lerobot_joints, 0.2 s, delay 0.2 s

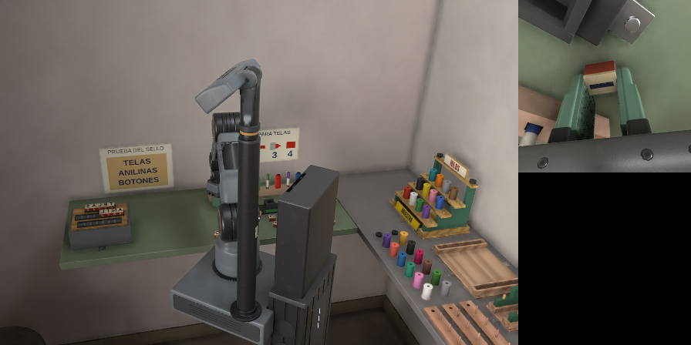R joints 52 43 98 1 39 134, 352 -378 20, 0 1 -100, 11 99 1, 23. Torso joints 526. Base. Camera -564 1139 1095, 39 -79 -47, -89 -45 3
{"j1.pos": 52.4, "j2.pos": 42.6, "j3.pos": 98.3, "j4.pos": 0.6, "j5.pos": 39.3, "j6.pos": 133.7, "grip.pos": 25, "t1.pos": 526.4, "forward.pos": 0.0, "left.pos": 0.0, "turn_left.pos": 0.0}

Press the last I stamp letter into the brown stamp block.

{"j1.pos": 48.9, "j2.pos": 35.4, "j3.pos": 100.1, "j4.pos": 0.3, "j5.pos": 44.8, "j6.pos": 134.7, "grip.pos": 0, "t1.pos": 526.4, "forward.pos": 0.0, "left.pos": 0.0, "turn_left.pos": 0.0}
